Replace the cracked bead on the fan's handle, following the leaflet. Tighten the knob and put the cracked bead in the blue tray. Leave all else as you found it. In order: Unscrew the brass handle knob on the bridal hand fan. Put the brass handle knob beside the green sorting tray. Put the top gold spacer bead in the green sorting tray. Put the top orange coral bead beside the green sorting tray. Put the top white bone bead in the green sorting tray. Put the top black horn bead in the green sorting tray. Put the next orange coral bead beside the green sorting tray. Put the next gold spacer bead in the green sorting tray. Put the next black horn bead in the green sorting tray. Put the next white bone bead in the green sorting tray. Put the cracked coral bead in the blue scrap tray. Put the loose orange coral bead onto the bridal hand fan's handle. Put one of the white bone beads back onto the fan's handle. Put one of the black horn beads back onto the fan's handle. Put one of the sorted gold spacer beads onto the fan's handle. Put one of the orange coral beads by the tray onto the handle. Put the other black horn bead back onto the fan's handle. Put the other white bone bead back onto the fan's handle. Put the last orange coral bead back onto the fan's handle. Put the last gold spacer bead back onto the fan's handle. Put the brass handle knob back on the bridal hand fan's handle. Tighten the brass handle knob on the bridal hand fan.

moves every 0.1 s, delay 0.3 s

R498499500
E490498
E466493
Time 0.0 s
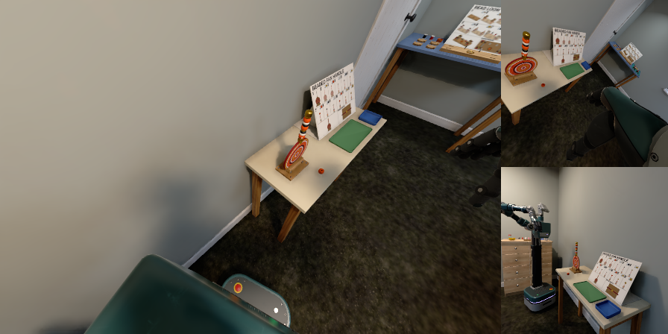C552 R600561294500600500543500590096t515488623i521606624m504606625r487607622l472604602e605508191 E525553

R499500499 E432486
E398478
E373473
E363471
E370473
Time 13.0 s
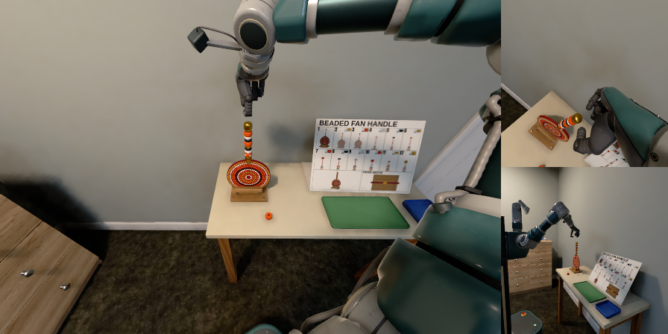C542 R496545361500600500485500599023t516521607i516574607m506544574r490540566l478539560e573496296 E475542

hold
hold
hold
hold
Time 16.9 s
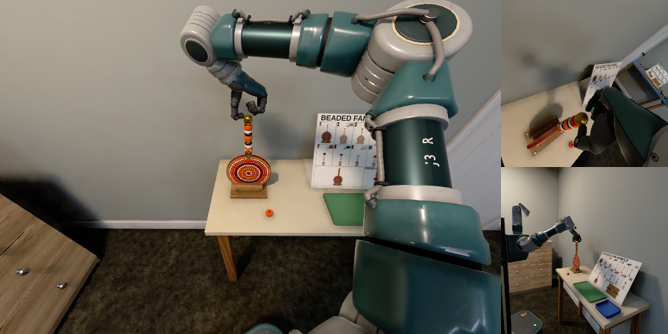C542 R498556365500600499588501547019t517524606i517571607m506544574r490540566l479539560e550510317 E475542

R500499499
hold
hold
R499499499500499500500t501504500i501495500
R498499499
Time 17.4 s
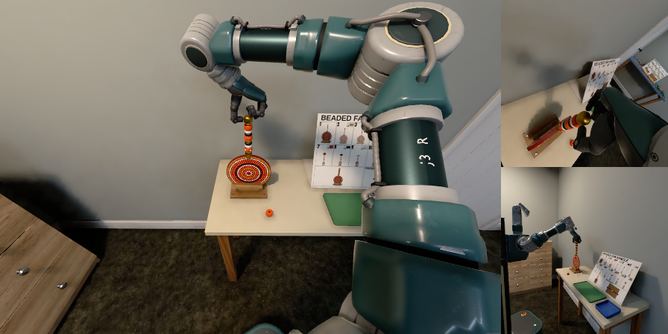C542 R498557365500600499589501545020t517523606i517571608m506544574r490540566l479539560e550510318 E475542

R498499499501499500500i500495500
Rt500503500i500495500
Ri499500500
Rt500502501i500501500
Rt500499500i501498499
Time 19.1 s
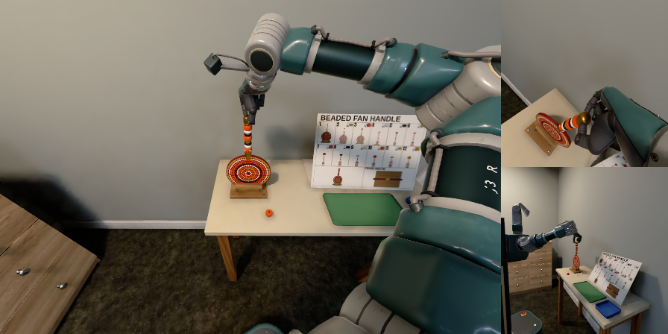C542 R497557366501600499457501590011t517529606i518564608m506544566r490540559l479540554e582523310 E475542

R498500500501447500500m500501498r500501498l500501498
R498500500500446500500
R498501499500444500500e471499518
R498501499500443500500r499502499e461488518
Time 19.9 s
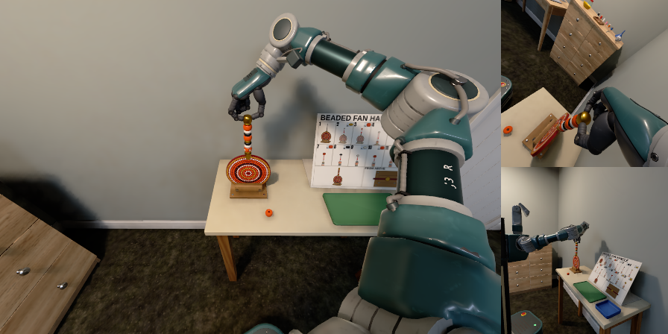C542 R497556367500600500409500458011t518528607i518564608m506545563r490543556l478541551e568527320 E475542

R498501498499472499500
R499501498
hold
hold
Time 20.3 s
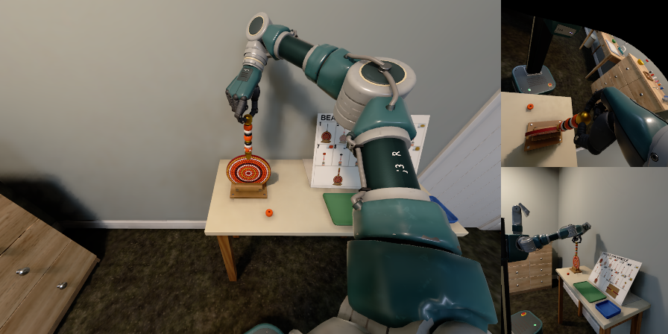C542 R496556366499600500453499412011t519528606i518564608m506545563r490543556l478541551e549525325 E475542

R499501498500501499500t499504498i500495498
R499501498500505499500t500501500i500499500
R499501499500524499500t500499500i500501500
R500501499500545498500t500498500i500502500
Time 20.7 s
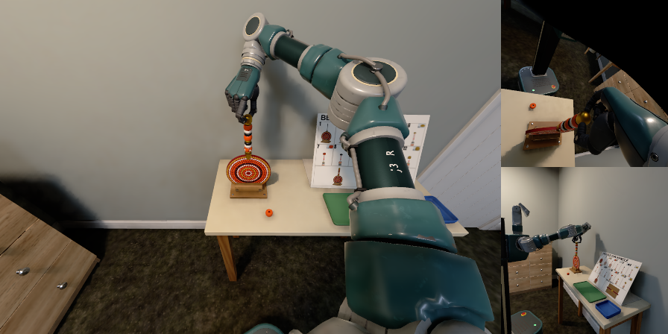C542 R496556366499600499454499411011t519529606i518564608m506545563r490543556l478541551e548525325 E475542

R502500498500558499500t499497500i500503500
R502499498501560500500t500497500i500503500
R501498498501560500500t500496500i500503500
R500498498501560500500i500503500m500499502r500499502l500499501
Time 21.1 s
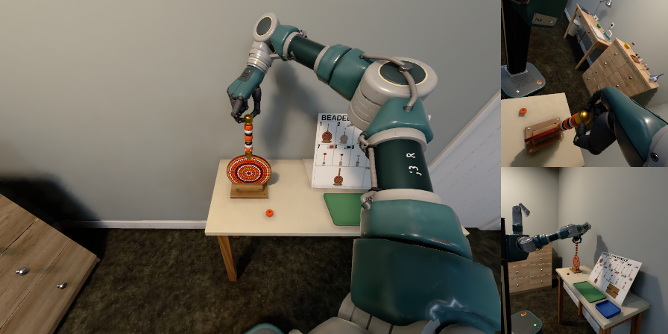C542 R497557367500600499416500445015t518526607i518566608m506545563r490543556l478541551e564524321 E475542

R500499498500557501500t499499500i499502500m500499506r500498504l500499503
R500499498501554501500t499501500i499501499r500499503l501498504
R500499498501552500500m500500506r500499506l501499505
R500499497501550500500m500500506l501499503
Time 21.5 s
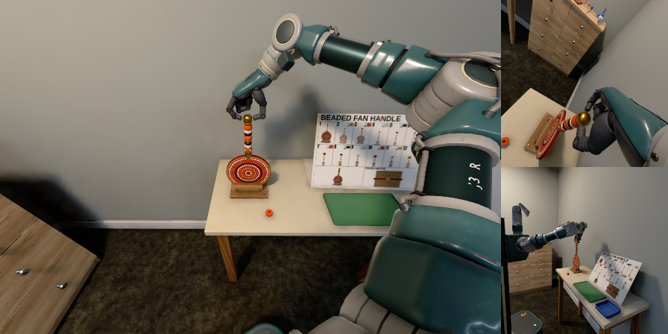C542 R497556367500600499403500524019t518523606i518570608m506544565r490542557l478541552e580521310 E475542

R500499497500550500500m500500505r500500504
R500499497500551500500r500500502l500500502
R500499498500552499500r500500502e467461490
R500499498500555499500m500500501e464477503
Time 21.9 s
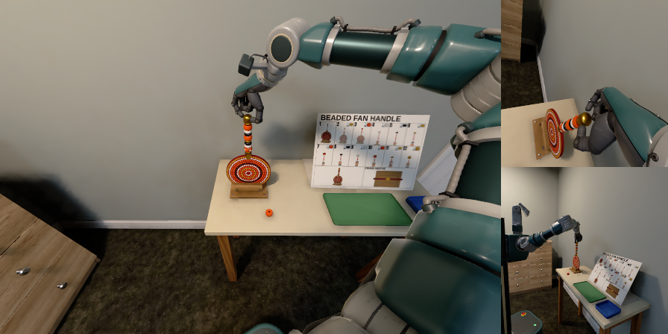C542 R497557367499600499443501582018t517524606i517570607m506543573r490541563l479539557e581509302 E475542

R500499499500558499500r500500502l501500502e463495518
R500500499501559499500r500499501e461508529
R500500499500560498500e458514533
R500500498500559498500e456518532
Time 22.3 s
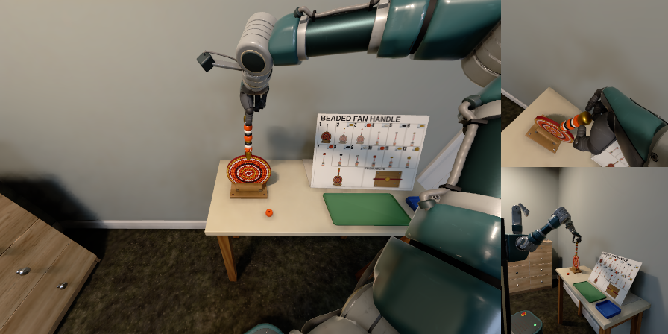C542 R498556366498600499515501599018t517524606i517570607m506544574r490541565l478539559e568499302 E475542

R499499498499556499500e462533536
R499499497499537499500e476532529
R501501498499517499500
hold
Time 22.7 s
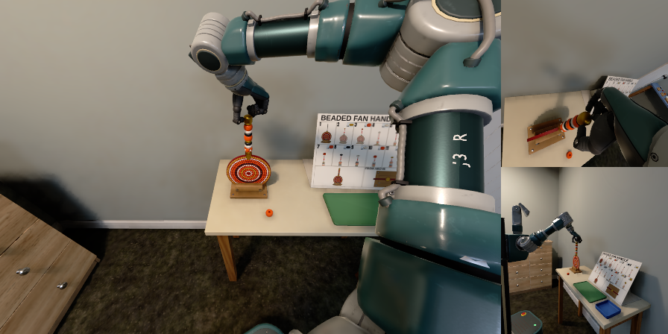C542 R497556366499600501582501557018t517524606i517570607m506544574r490540566l479539560e552506315 E475542

hold
hold
hold
R499500499
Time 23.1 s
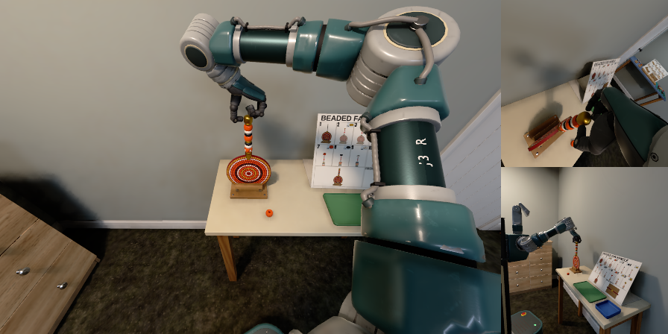C542 R498557366499600500589501545018t517524606i517570607m506544574r490540566l479539560e550511318 E475542

R499500499
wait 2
R499500499500499500500t500502500i500498500
Rt500505500i500495500
R500499498500499500500
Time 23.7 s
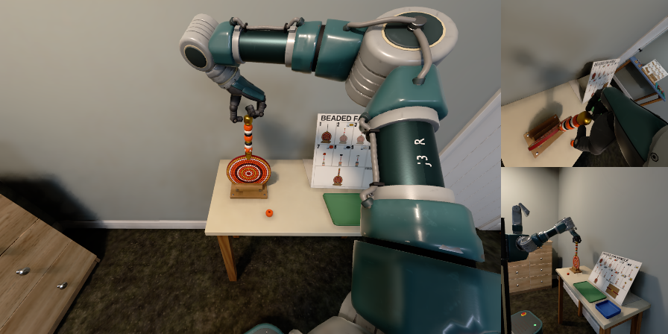C542 R497557366500600500589501545018t517524606i517570607m506544574r490540566l479539560e549511318 E475542

R500499498i500495500
Ri500501500
Rt500499499i501498499
Rt500502498i501495498m500500497r500501498l500500498
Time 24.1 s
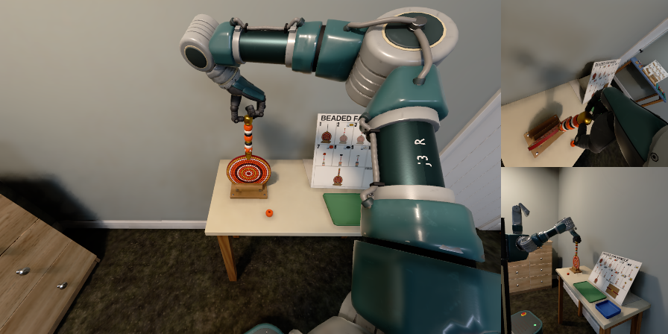C542 R497557366499600499589501546012t517528607i517567608m506544574r490540566l479539560e550511318 E475542

R499499498500496500500t500505498i501492497r500500497
R500499499500477500500t500505498i501492497m500500497r500500497l501500497e518495492
R500499499500455500500t500506498i501491497m500500497r500500497
R500499499501443500500t501506498m500500497r500500497l501501497
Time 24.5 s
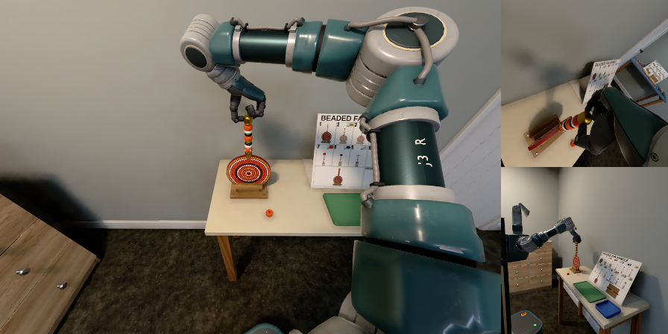C542 R497557366500600499588501547012t517528606i518566608m506544572r490540564l479539558e550511318 E475542

R500499499501441500500t501507498m500500497r500500497
R499499500501440500500m500500497r500500497l500500498e552527491
R499499500501440500500m500500497r500501497l500500498
R499499500501442501500
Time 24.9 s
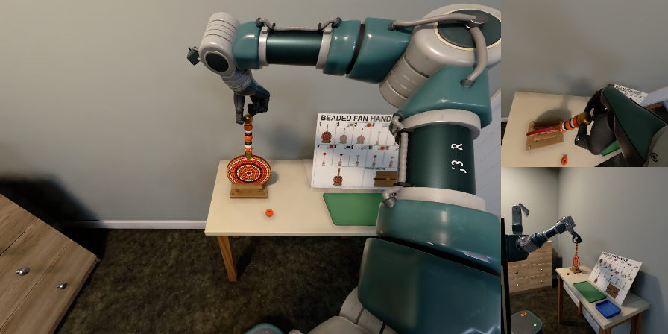C542 R498557366500600499537501593012t517528606i517565608m506544569r490540561l479540555e566512314 E475542

R499499501500443501500m500500497r500501498l500501498e530530495
R499500501500445500500
R499500501501446500500
R499500501501446501500m500501499r500501499l500501499e500520508
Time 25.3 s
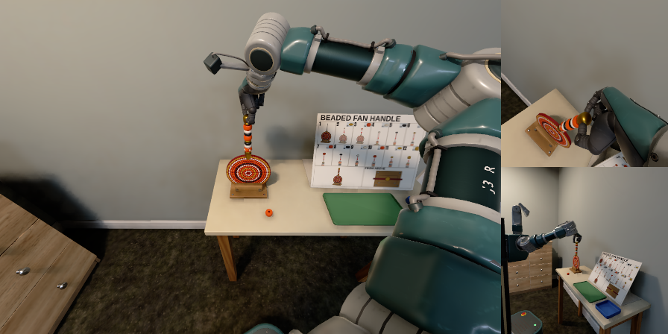C542 R497557367500600499457501590012t517528607i517565608m506544565r490541558l479540553e582524311 E475542

R499500502500446501500
R499501502499446501500
R498502501499445500500m500501499r499501499e470492516
R498502500499443500500e460485517
